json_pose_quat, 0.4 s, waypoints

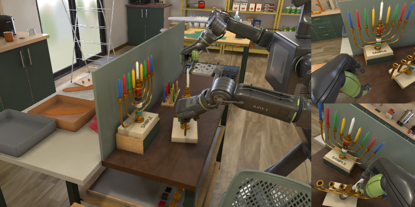R 499 34 1143, 4 18 -98, 96 -27 -1, 1, tips 16 35 124, 16 56 125, 7 45 63, -10 43 56, -22 42 51. L 504 327 1071, -9 -50 -86, -99 17 0, 20, tips 15 -23 124, 15 -71 126, 7 -43 74, -10 -40 66, -22 -39 60. Base. Camera 570 1166 1542, 6 -89 -45, -100 -6 0
{"right": {"position": [0.499, 0.034, 1.143], "rotation": [0.062, -0.793, -0.602, -0.070], "gripper": 0.001, "thumb": [0.016, 0.035, 0.124], "index": [0.016, 0.056, 0.125], "middle": [0.007, 0.045, 0.063], "ring": [-0.010, 0.043, 0.056], "little": [-0.022, 0.042, 0.051]}, "left": {"position": [0.504, 0.327, 1.071], "rotation": [0.201, 0.621, -0.738, 0.167], "gripper": 0.020, "thumb": [0.015, -0.023, 0.124], "index": [0.015, -0.071, 0.126], "middle": [0.007, -0.043, 0.074], "ring": [-0.010, -0.040, 0.066], "little": [-0.022, -0.039, 0.060]}, "base": [0.000, 0.000, 0.000]}

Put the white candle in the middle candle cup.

{"right": {"position": [0.498, 0.034, 1.141], "rotation": [0.061, -0.793, -0.602, -0.070], "gripper": 0.000, "thumb": [0.018, 0.045, 0.121], "index": [0.018, 0.047, 0.122], "middle": [0.007, 0.045, 0.062], "little": [-0.021, 0.042, 0.051]}, "left": {"rotation": [0.200, 0.624, -0.736, 0.167], "index": [0.015, -0.071, 0.125], "middle": [0.007, -0.044, 0.074], "ring": [-0.010, -0.039, 0.065], "little": [-0.021, -0.039, 0.060]}}
